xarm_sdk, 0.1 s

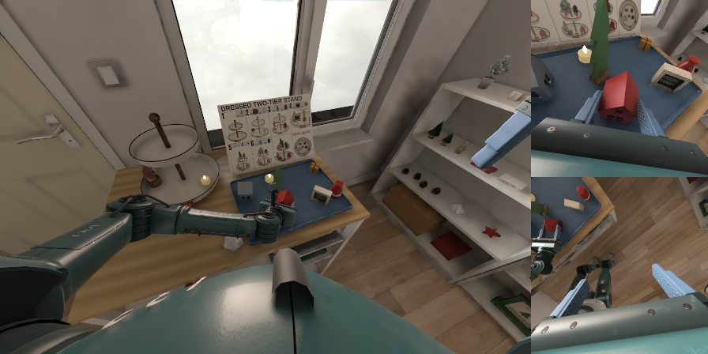R 328 -332 424, 0 0 -100, 0 -100 0, 110. L 488 -17 58, 79 -22 -57, -26 -97 1, 58. Base. Head 6 46. Camera 110 8 579, 69 7 -72, 11 -99 0
right.set_servo_cartesian([327.8, -332.2, 423.7, -180.0, 0.0, 0.0])
right.set_gripper_position(850)
left.set_servo_cartesian([488.4, -17.1, 57.8, 178.7, -55.1, -14.0])
left.set_gripper_position(450)
base.move(0.0, 0.0, 0.0)
head.move(6.0, 45.8)

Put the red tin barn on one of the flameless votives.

left.set_servo_cartesian([488.3, -16.6, 69.3, 178.7, -55.0, -14.1])
left.set_gripper_position(373)
head.move(6.0, 45.7)
